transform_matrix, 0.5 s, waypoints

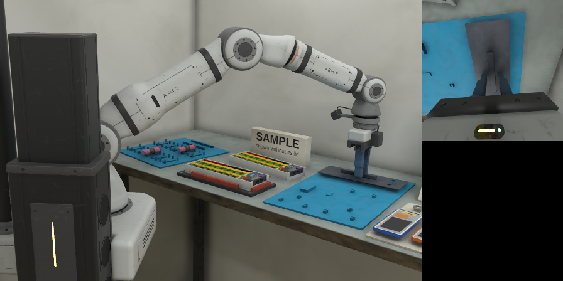R 286 -662 850, 0 0 -100, 83 -55 0, 26. Camera -1035 -352 1257, 97 7 -25, 8 -100 1
matrix: 0.553 0.833 -0.003 0.286 0.834 -0.553 -0.001 -0.662 -0.003 -0.002 -1.000 0.850; gripper: 0.026

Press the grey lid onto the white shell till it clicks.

matrix: 0.552 0.834 -0.003 0.286 0.834 -0.552 -0.002 -0.662 -0.003 -0.002 -1.000 0.851; gripper: 0.000
